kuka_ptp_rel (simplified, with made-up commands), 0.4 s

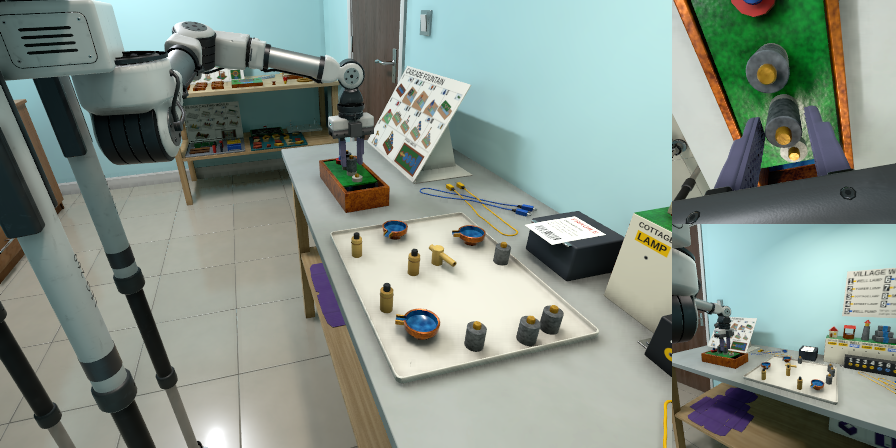R joints -75 105 103 96 76 76 -102, 707 263 891, 0 0 -100, 100 -8 0, 35. Torso joints 625. Base. Camera 315 -689 1262, 29 83 -48, 93 -35 -4

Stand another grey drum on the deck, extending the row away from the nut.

PTP_REL {A1 -0.32, A2 4.62, A3 -4.68, A4 -0.86, A5 -5.04, A6 4.58, A7 0.76}
GRIP(39.4)
